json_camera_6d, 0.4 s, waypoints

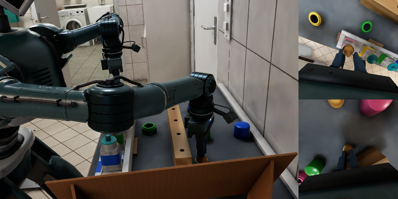R 154 151 796, 9 92 39, -43 39 -82, 11. L -113 -41 980, 9 92 39, 18 37 -91, 33. Base. Camera 509, -8 -92 -39
{"right": {"position": [0.154, 0.151, 0.796], "rotation": [0.900, 0.097, -0.424, -0.426, 0.391, -0.816], "gripper": 0.011}, "left": {"position": [-0.113, -0.041, 0.980], "rotation": [0.980, -0.149, 0.131, 0.178, 0.372, -0.911], "gripper": 0.033}, "base": [0.000, 0.000, 0.000]}

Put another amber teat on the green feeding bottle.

{"right": {"position": [0.148, 0.104, 0.775], "rotation": [0.901, 0.097, -0.423, -0.426, 0.390, -0.817], "gripper": 0.007}, "left": {"position": [-0.099, -0.077, 0.985], "rotation": [0.981, -0.149, 0.127, 0.175, 0.373, -0.911], "gripper": 0.033}, "base": [0.000, 0.000, 0.000]}
